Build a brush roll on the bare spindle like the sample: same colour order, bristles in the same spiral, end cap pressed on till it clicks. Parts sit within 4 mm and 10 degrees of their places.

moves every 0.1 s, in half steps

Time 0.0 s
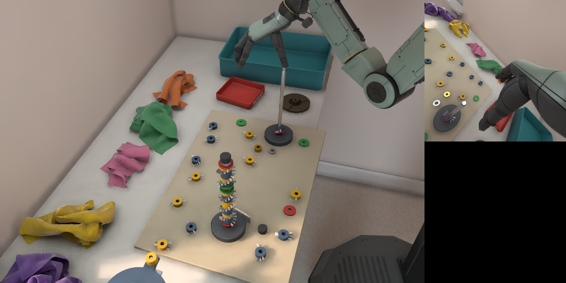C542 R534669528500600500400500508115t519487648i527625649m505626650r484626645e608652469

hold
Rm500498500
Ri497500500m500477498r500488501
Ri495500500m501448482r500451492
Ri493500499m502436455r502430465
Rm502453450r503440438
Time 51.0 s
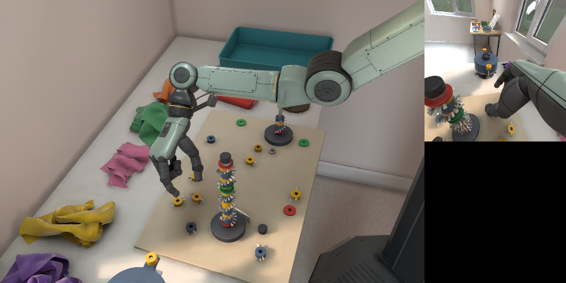C542 R477687423531588464424500435032t520521648i519592650m508552589r487549580e562628445

hold
R498510500e500512498
R498524500e500524500
R500534500e500538498
R500544500e500542498
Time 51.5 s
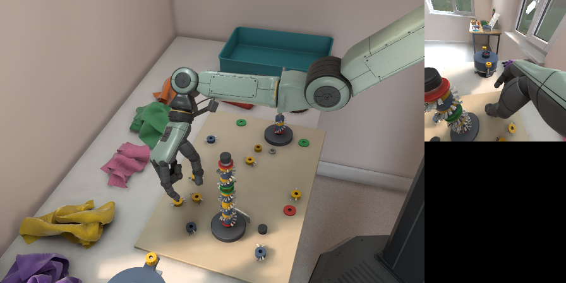C542 R477692423531588464424500435032t520521648i519592650m508552589r487549580e562633445

R500554500e500542500
R500552500e500542500
R500546500e500542500
R500542500e502544498
R500542500e502544498
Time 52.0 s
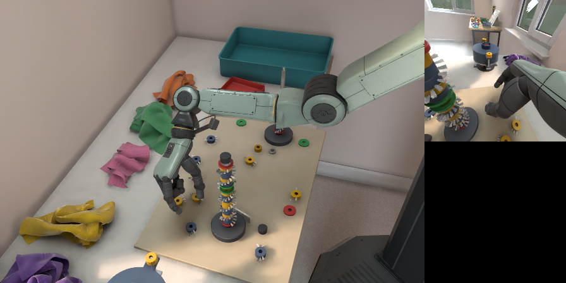C542 R477705423531588464424500435032t520521648i519592650m508552589r487549580e561645445

R500542498e502544498
R500540498e502544498
R500542500e502544500
R500544500e500544500
R500542500e502544500
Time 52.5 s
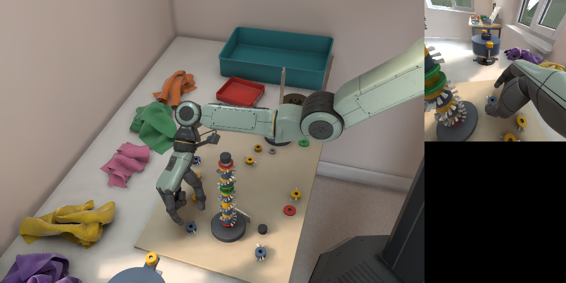C542 R477718423531588464424500435032t520521648i519592650m508552589r487549580e561657445

R500534500e502544498
R500522500e502536498
hold
hold
hold
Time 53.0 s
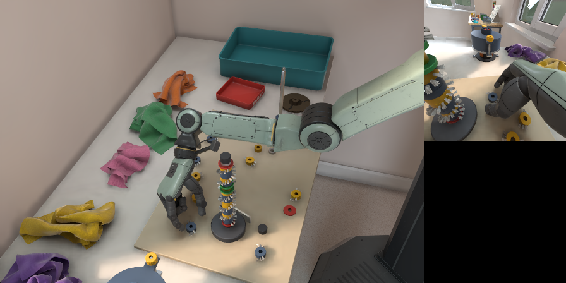C542 R477722423531588464424500435032t520521648i519592650m508552589r487549580e562665445

hold
hold
R498508498t500503500i500497500
R497514496502500500500t500505500i500495500
R495518493i500495500
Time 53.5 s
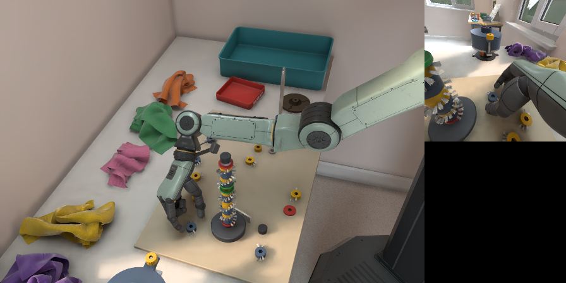C542 R476725423531588465424500435028t520524648i520589650m508552589r487549580e561664445

R495520493t500504500i500495500
R496518497t500503500i500495500
R498514500t500503500i500495500
R500508500t499503500i500495500
Rt499503500i500495500
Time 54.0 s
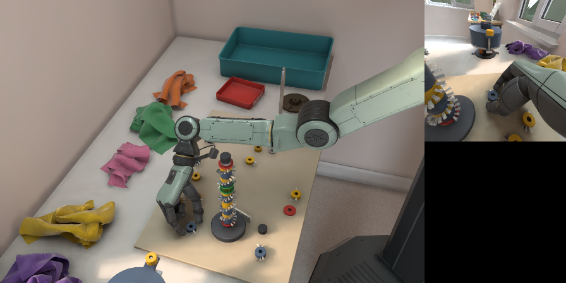C542 R475728422530588465424500435021t520527649i520583650m508552589r487549580e559662445

Rt499504500i500494500
Rt499504500i500494500
Rt499505500i500494500
Rt499506500i501494500
Rt499506500i501494500
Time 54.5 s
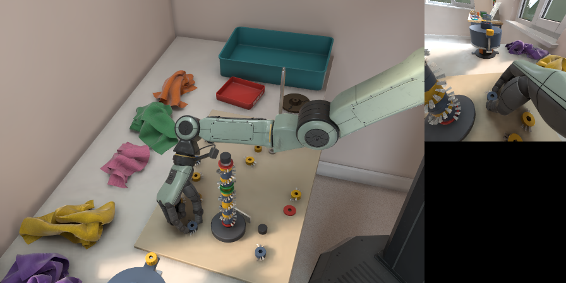C542 R475728422531588465424500435016t520529649i521575651m508552589r487549580e559662445

Rt499504500i500499500
Rt500508498i501494498m500500499r500500499
Rt500514496i502489496m500500496r500500496
Rt500519495i502485495
R500504498m501500496r500500496
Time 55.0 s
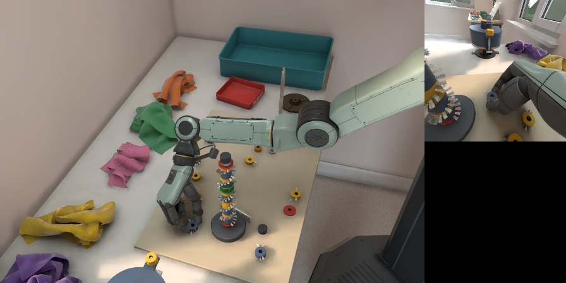C542 R475728422531588465424501435013t521530649i521572650m508553586r487549576e559662445

R500502498m501500496r500500497
R500496498m500500496r500500497e502494500
R500484498m500500496r500501497e502482500
R500470500t501515496i502488496m500500496r500501497e500468500
R500456500t501510498i501493498r500501497e502462500
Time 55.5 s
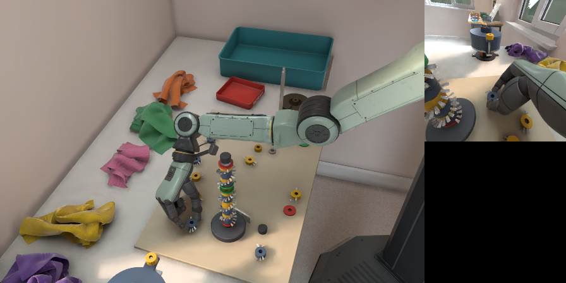C542 R475724422531588465424500435013t519531649i521573650m508553580r487550572e560659445

R500446500t501508498i501494498m500500497r500501497e504462501
R500452500m500501497e502462500
R500460500t501508499r500501498e500462500
R500462500e500462500
R500464500e500462500
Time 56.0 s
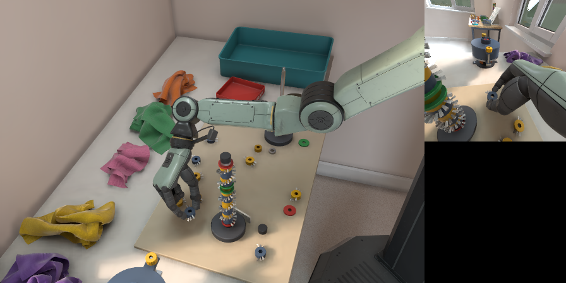C542 R475710422530588465424500435014t520531649i521574650m508554577r487551568e560648444

R502464500e500462500
R502462500e500460500
R500462500e500458500
R500462500e500458500
R500458500e500460500
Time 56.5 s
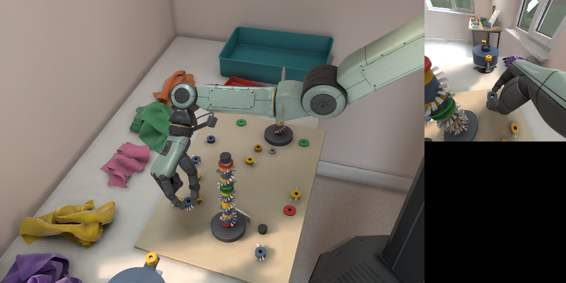C542 R475700422530588465424500435014t520531649i521574650m508554577r487551568e560637445

R500458500e500460500
R500464500e500458500
R500472500e498456500
R500484500e498470500
hold
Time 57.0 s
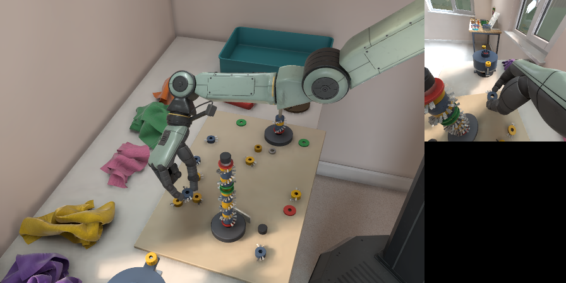C542 R476692422530588465424500435014t520531649i521574650m508554576r487551568e560626445

hold
hold
hold
hold
R505494509500508500500
R512488520500518500500
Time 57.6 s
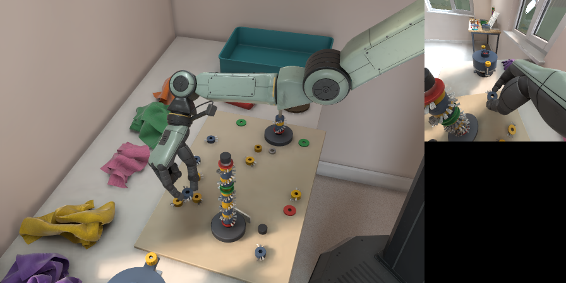C542 R476692423530589464423500437014t520531649i521574650m508554576r487551568e561628445

R520482529498524498500t501509498i501492498
R526476536498528498500t501511498i501490498
R531476540498534500500t502512497i502489497r500501500
R533476541498536500500t502513497i502487496
R535476541496534497500t501515496i502485495
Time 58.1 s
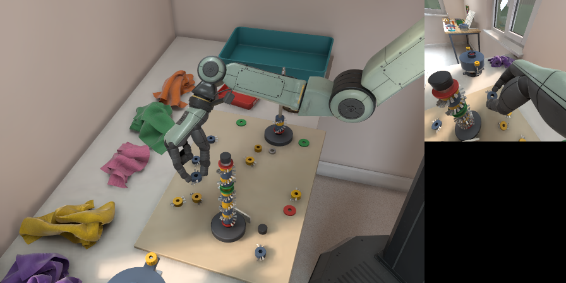C542 R482686433518588456408500462013t521532649i521574650m508554576r487552568e579643445

R537476541496534497500t501516496i502484495m500500499
R539478539498536500500
R541478540498536500500
R541478540498534500500
R541478540498534498500
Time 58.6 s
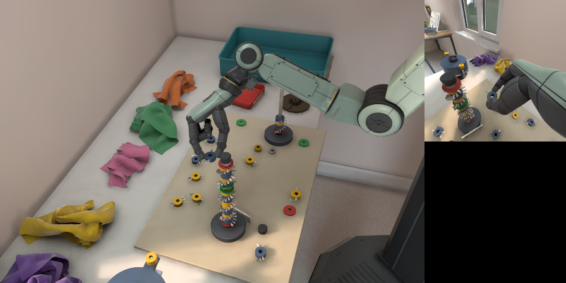C542 R492679444502587450400499495013t521532649i521574650m508554576r487552568e597652443

R543478538498534498500
R543478538500534500500
R543478538500534500500
R546478536500534500500
R546478536500536498500
